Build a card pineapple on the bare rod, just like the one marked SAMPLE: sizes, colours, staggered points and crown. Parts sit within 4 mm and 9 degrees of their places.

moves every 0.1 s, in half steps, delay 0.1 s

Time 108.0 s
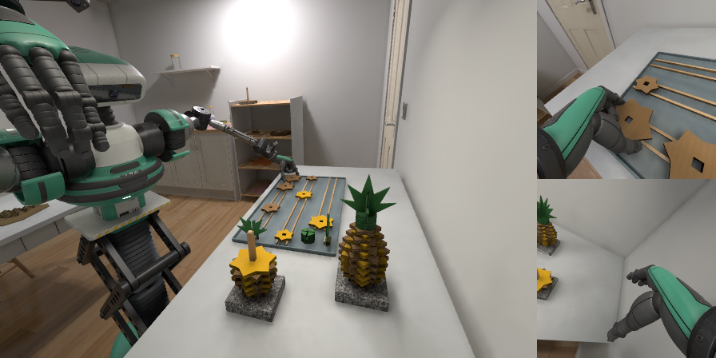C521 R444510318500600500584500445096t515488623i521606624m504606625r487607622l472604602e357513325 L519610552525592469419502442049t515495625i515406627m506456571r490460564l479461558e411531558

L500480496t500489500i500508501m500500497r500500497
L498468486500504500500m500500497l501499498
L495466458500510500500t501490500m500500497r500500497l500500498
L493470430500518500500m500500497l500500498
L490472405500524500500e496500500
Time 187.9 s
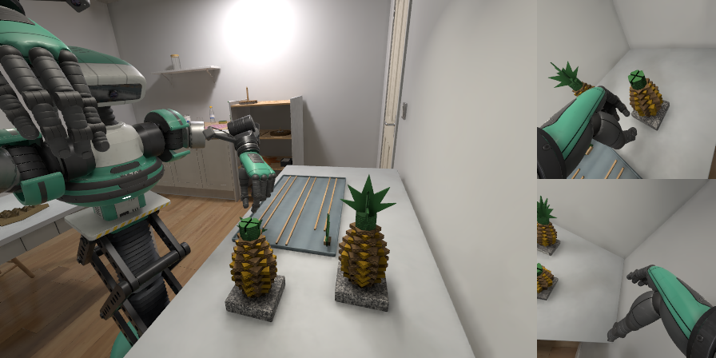C521 R444510318500600500584500445096t515488623i521606624m504606625r487607622l472604602e357513325 L484571394485597482446508584013t515473624i516434625m506457574r490460566l479461559e473545508

L489524557504540491500t500501500i500499500m500500501r499500500l501500500
L491524557504540491500m500500501l500500501
L489526557506540492500t500504501r500500501
L492524556507540490500
L490526555505540489500e481492535
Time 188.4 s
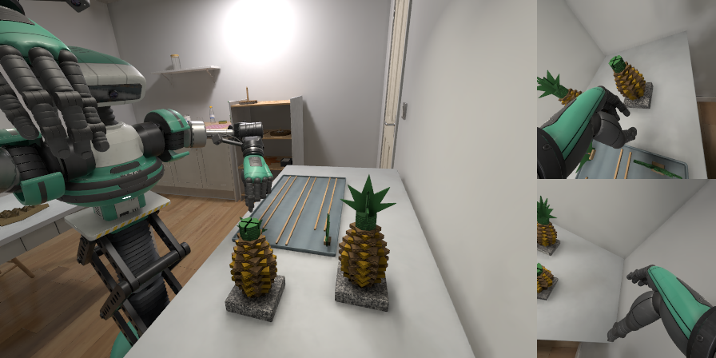C521 R444510318500600500584500445096t515488623i521606624m504606625r487607622l472604602e357513325 L482577409488599490478507597014t515474624i516433625m506457575r490460566l478461560e468546519

L491528553504540491500
L491534547504540491500
L492540540504540491500
L493542534504538491500
L494542528504536491500
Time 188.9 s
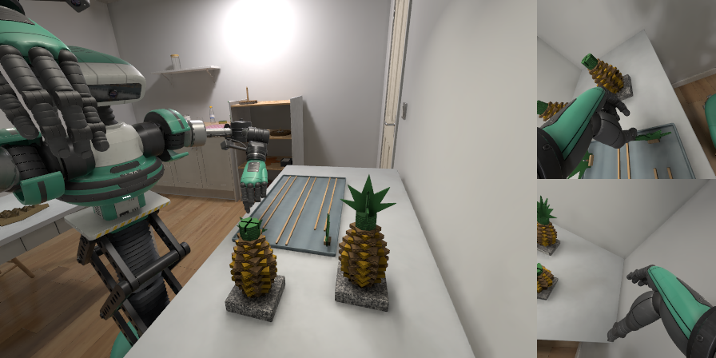C521 R444510318500600500584500445096t515488623i521606624m504606625r487607622l472604602e357513325 L480585421495600497513504599014t515474624i516433625m506457575r490460566l478461560e464545526

L497538521503530493500
L499528513503520495500
L500516504504510497500
hold
hold
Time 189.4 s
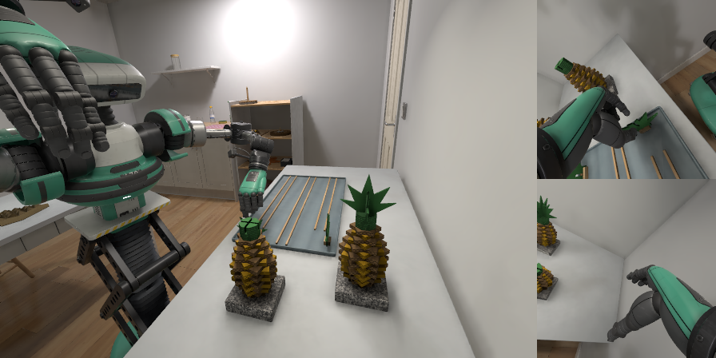C521 R444510318500600500584500445096t515488623i521606624m504606625r487607622l472604602e357513325 L479593425500600500531500595014t515474624i516433625m506457575r490460566l478461560e464547525

hold
L500512496
L500528491498500499500t500496500i500503500
L500538491t500494500i500505500
L500536496
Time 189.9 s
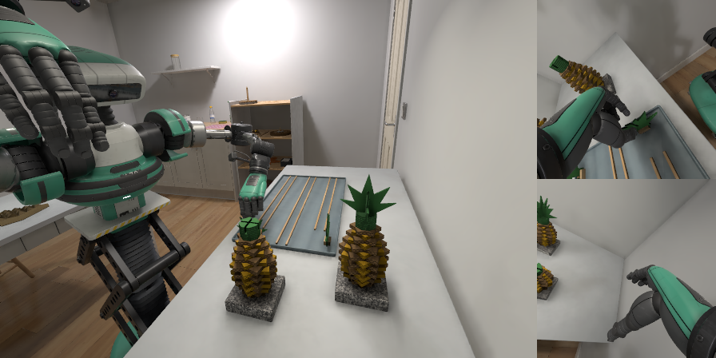C521 R444510318500600500584500445096t515488623i521606624m504606625r487607622l472604602e357513325 L479597423500600500532500595010t515471624i516435626m506457575r490460566l478461560e464549524

L500524500t500495500i500505500
L500512500t500496500i500505500
Lt500496500i500505500
Lt500496500i501506500
Lt500495500i501506500
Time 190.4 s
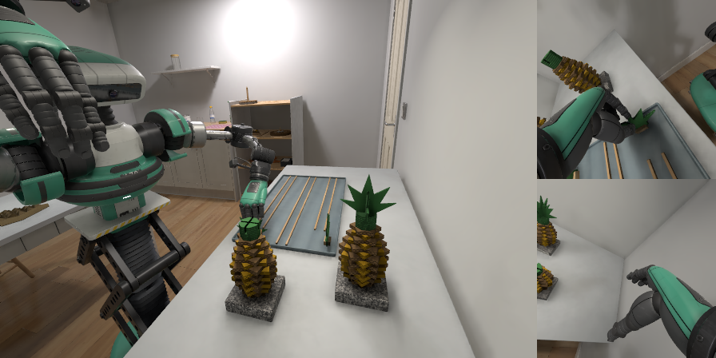C521 R444510318500600500584500445096t515488623i521606624m504606625r487607622l472604602e357513325 L480601423500600500531500595000t515464625i516442626m506457575r490460566l478461560e464550524

Lt500495500i501506500
Lt499495500i500505500
Lt500498499i500503499
L499498502t500494498i501508497m500500498r500500499l501500498
L500494500t501489496i502510496m500500497r500500497l501500497
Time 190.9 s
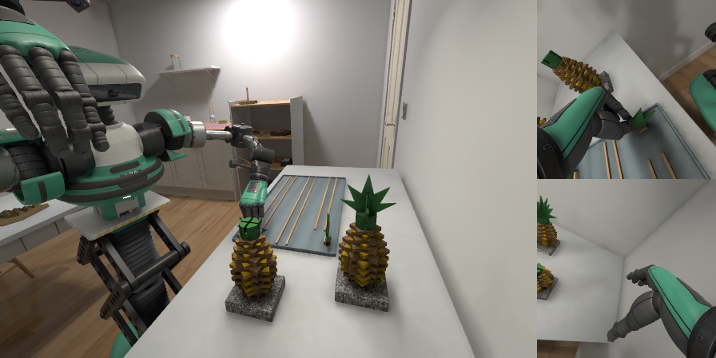C521 R444510318500600500584500445096t515488623i521606624m504606625r487607622l472604602e357513325 L479600423500600500531500595000t515463625i517449626m506457574r490460566l479461560e464549524

L500478500t502486495i502509496m500500497
L499460497500496500500t501485495i501507497m500500497r500500497l501500497
L501448489498490499500t501487495m500500497r500500497
L501442478495482497500i501507497m500500497l501500497
L501440465493474497500m500500497r500500497e508484493
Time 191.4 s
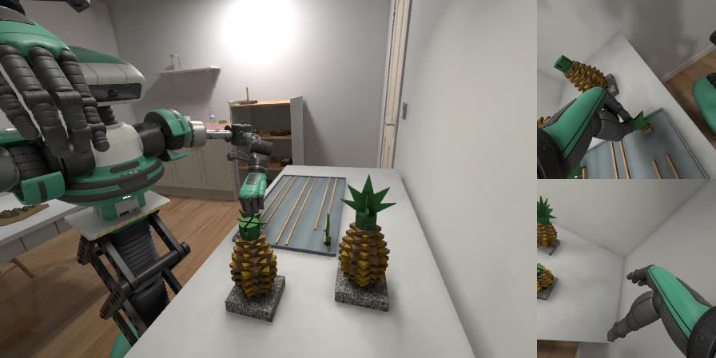C521 R444510318500600500584500445096t515488623i521606624m504606625r487607622l472604602e357513325 L480591421501600498525501597000t515463625i517450625m506457569r490460561l479461555e465548524

L499440455491468496500e510486487
L500440449489464495500i501506497m500500497r500499497l500500498e512486484
L500440449489462495500
L501440452489462495500i501506497m500500497l500499498
L501440452489462495500
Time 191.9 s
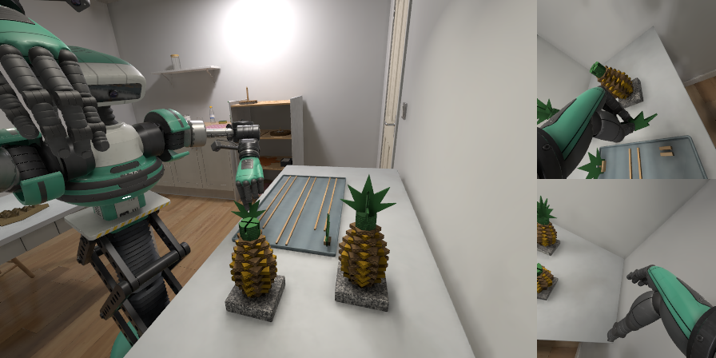C521 R444510318500600500584500445096t515488623i521606624m504606625r487607622l472604602e357513325 L480576409506599491495509599000t515463625i517450625m506457565r491459558l479461552e468544519

L501440450489462495500i501506497m500499498r499499499l500499499
L500440449489462495500
L500440449489462495500
L499440451489462495500i501506497m500499499r500499499l500499499
L501440450489462495500
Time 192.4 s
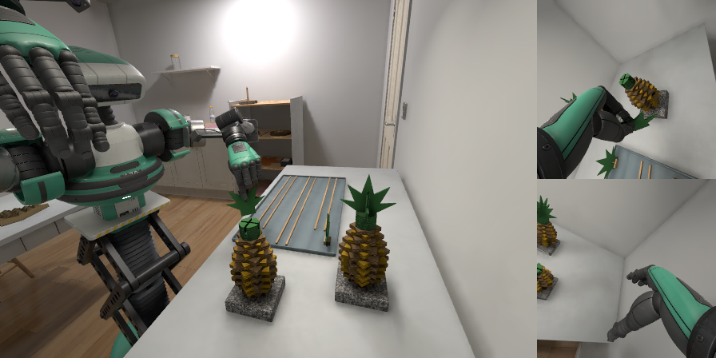C521 R444510318500600500584500445096t515488623i521606624m504606625r487607622l472604602e357513325 L481561396514598485464519591000t515463625i517450625m506455563r490459557l479459551e473542507

L500440449487462494500
L500440449488462492500e515470425
L500440449490462493500
L501440450490462493500
L500442449489462495500t503486495i501505497r500499499
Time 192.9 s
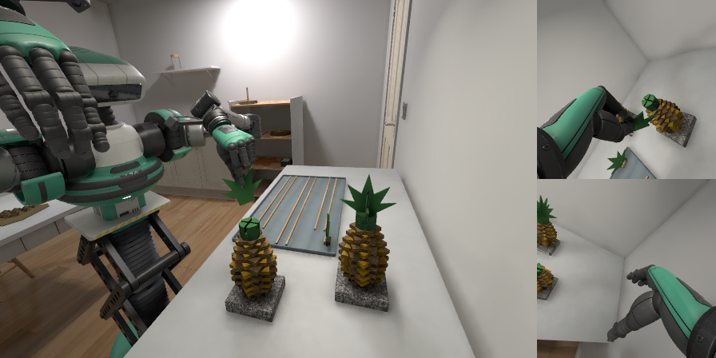C521 R444510318500600500584500445096t515488623i521606624m504606625r487607622l472604602e357513325 L481546383524595482438529573000t515463625i517450625m506455563r490458556l478459551e477535488

L499450451489462495500
L500458453489462495500
L501472456490462493500
L500486458490462493500
L498504462490462493500
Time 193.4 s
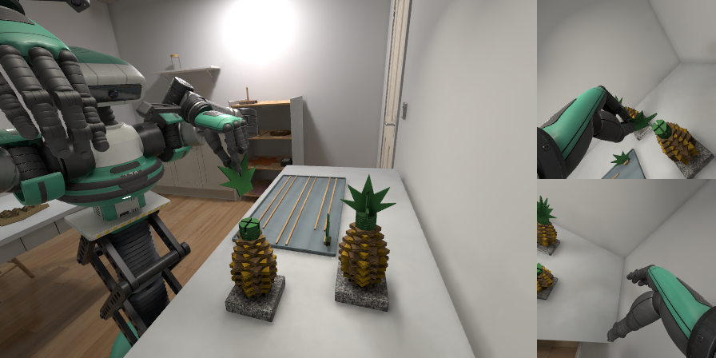C521 R444510318500600500584500445096t515488623i521606624m504606625r487607622l472604602e357513325 L482537372533593483419537546000t515463624i517450625m506455563r490457556l478459551e474529467

L498518466489462495500e480492440
L498532471489464495500
L500540476490468493500
L500540482492474494500
L501532487495482497500
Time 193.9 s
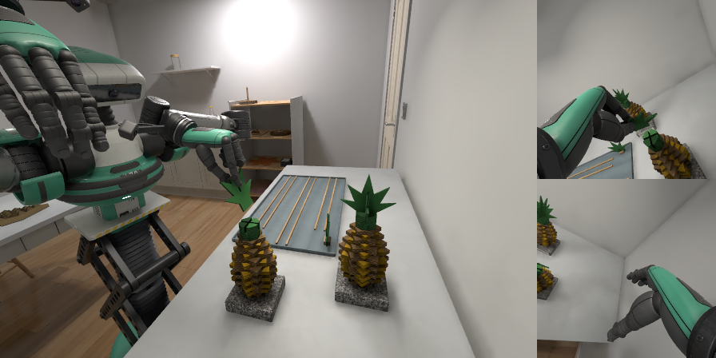C521 R444510318500600500584500445096t515488623i521606624m504606625r487607622l472604602e357513325 L482544365542590486412544518000t515463624i517450625m506455563r490457556l478459551e469530454

L499518493496490498500
hold
hold
hold
L501506503503502504500
L501514503504504506500
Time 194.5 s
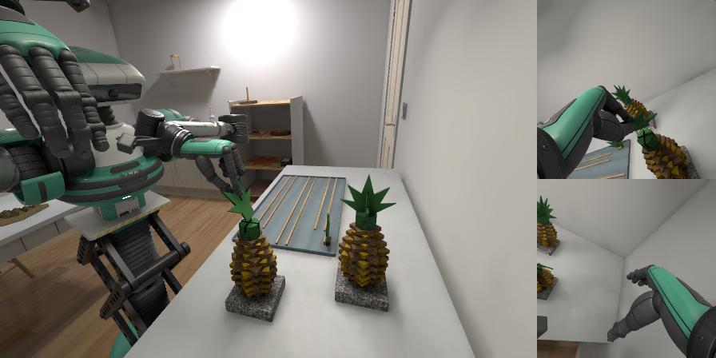C521 R444510318500600500584500445096t515488623i521606624m504606625r487607622l472604602e357513325 L482547364543589487412545513000t515463624i517450625m506455563r490457556l478459551e468531452

L501520503503504508500
L498518504503504508500
L496514503
L495508502
L492504503
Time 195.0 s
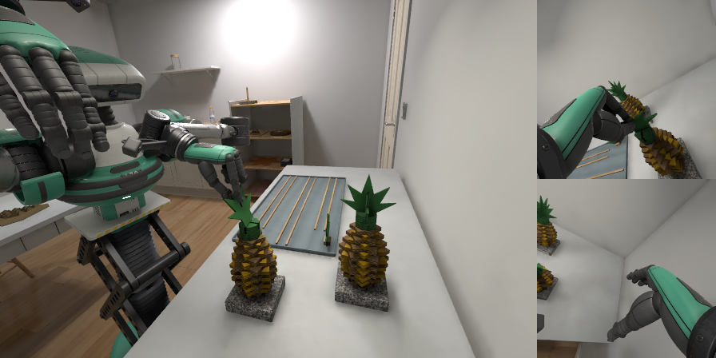C521 R444510318500600500584500445096t515488623i521606624m504606625r487607622l472604602e357513325 L482551364538592488410539517000t515463624i517450625m506455563r490457556l478459551e469533453

L492502503501500503500
L500500500505500513500e499494497
L513496495508500526500e497480496
L521494492511500534500e495470496
L523496493513500535500e494466495
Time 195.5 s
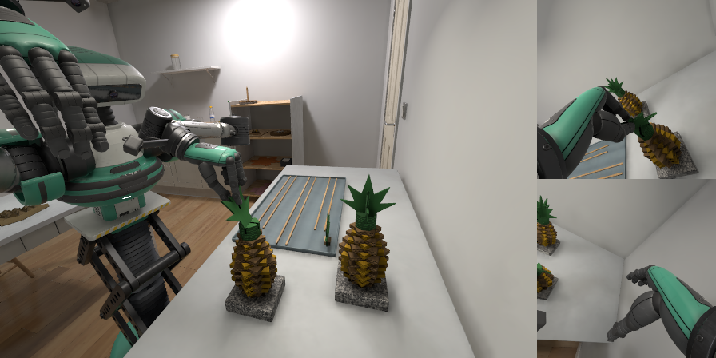C521 R444510318500600500584500445096t515488623i521606624m504606625r487607622l472604602e357513325 L482551364527596491406528518000t515463624i517450625m506455563r490457556l478459551e469530453

L523500493513500535500e492472489
L523500493512500532500e490482484
L516500494505500522500e493492490
L510502498
L504504500500500500500
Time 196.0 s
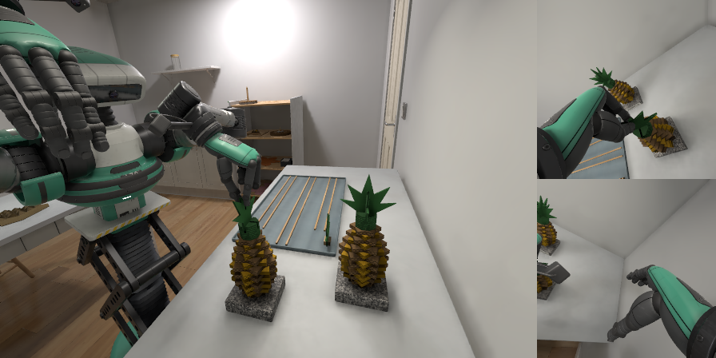C521 R444510318500600500584500445096t515488623i521606624m504606625r487607622l472604602e357513325 L486552363502600499402502520000t515463624i517450625m506455563r490457556l478459551e467526451

hold
hold
hold
L502506501501498503500t504485495i501504498
L503512499t503489497i501503499
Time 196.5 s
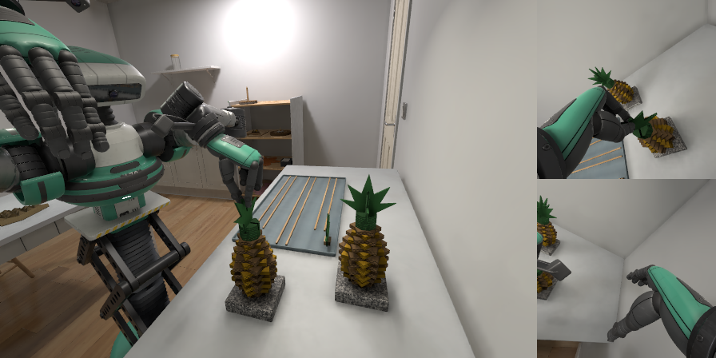C521 R444510318500600500584500445096t515488623i521606624m504606625r487607622l472604602e357513325 L486553363502600500402502519000t515463624i517450625m506455563r490457556l478459551e467526450

L501514498501498503500t501496499i500501500
Lt500501500i499500500
Lt499502500i499499500
Lt500502500i500499501
L499500502t500502500i499497501
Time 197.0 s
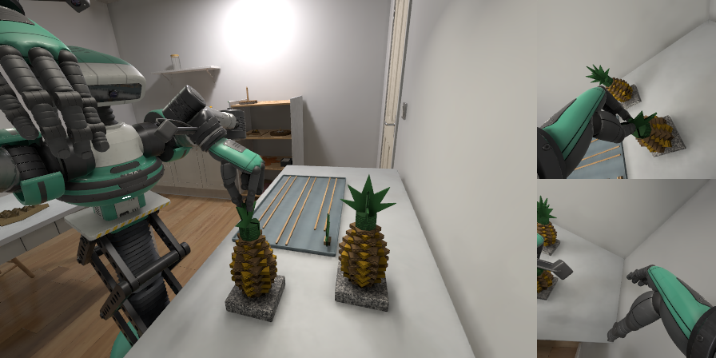C521 R444510318500600500584500445096t515488623i521606624m504606625r487607622l472604602e357513325 L486555362501600500402501518000t515466625i517449625m506455563r490457556l478459551e467527450

Lt500505499i499492501m500501502r500501501l500501501
Lt500510499i498486500m500501505r500501502l501502503
Lt500511500i498483501r500501505l500502505
Lt500507500i499489499m500501507r500501504
Lt500501500i500496499r500501507
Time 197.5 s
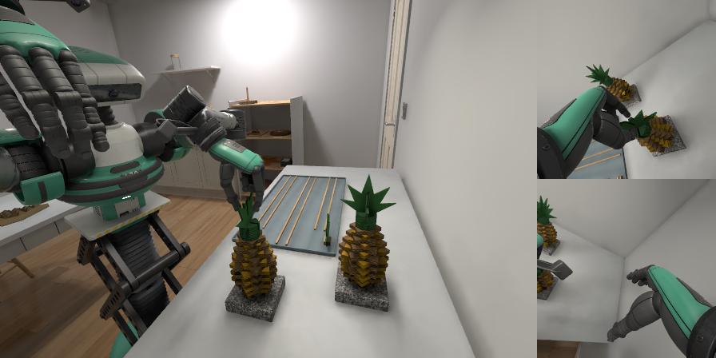C521 R444510318500600500584500445096t515488623i521606624m504606625r487607622l472604602e357513325 L486555363501600500402501518017t515476624i515432626m506456568r490459560l478461555e467527450

Lt500497500m500500505l500499503
Lr500501505
L500490500m500500502l500500503
L500472500m500500502
L500444500l501501502
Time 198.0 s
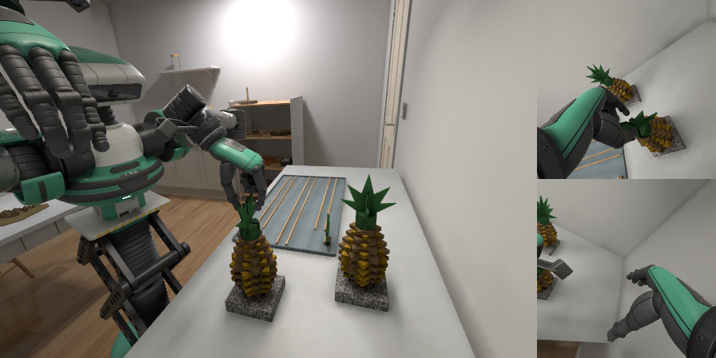C521 R444510318500600500584500445096t515488623i521606624m504606625r487607622l472604602e357513325 L487553363501600500402501518014t515474624i515432625m507457574r490460566l478461559e466526450

L499418502
L506412507500502500500e487444500
L516430518500504500500e497446516
L533466533500504500500e513472533
L549506547500504500500e528508553
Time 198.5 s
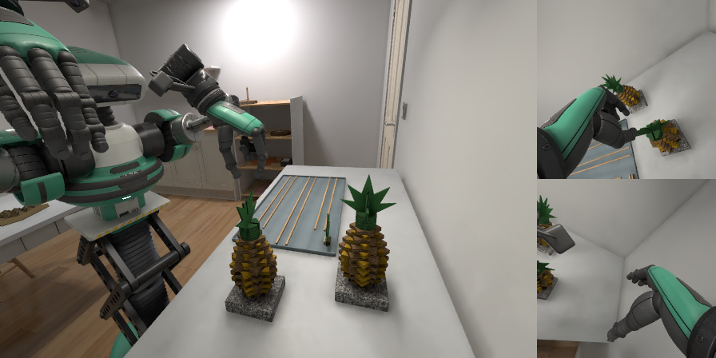C521 R444510318500600500584500445096t515488623i521606624m504606625r487607622l472604602e357513325 L489536366501600500402501521014t515474624i515432625m507456574r490460566l479461560e465516452

L561542559500504500500e539530567
L569558565499504502500
L570564568499504502500
L567568569502504501500
L567566569502504501500
